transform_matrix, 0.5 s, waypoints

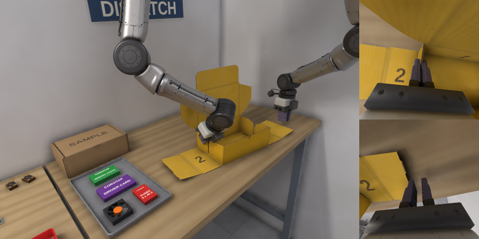R 274 -263 890, -2 2 -100, 61 -79 -3, 14. L 34 96 914, 49 38 -78, 61 -79 0, 2. Base. Camera -725 72 1321, 91 14 -39, 12 -99 -6
right matrix: 0.793 0.608 -0.022 0.274 0.609 -0.793 0.022 -0.263 -0.004 -0.031 -1.000 0.890; gripper: 0.014
left matrix: 0.619 0.612 0.492 0.034 0.482 -0.791 0.378 0.096 0.620 0.004 -0.784 0.914; gripper: 0.002
base: 0.000 0.000 0.000

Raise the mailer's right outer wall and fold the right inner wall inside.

right matrix: 0.792 0.603 -0.094 0.266 0.610 -0.783 0.123 -0.252 0.000 -0.155 -0.988 0.866
left matrix: 0.616 0.613 0.496 0.034 0.479 -0.790 0.382 0.097 0.626 0.002 -0.780 0.912; gripper: 0.000
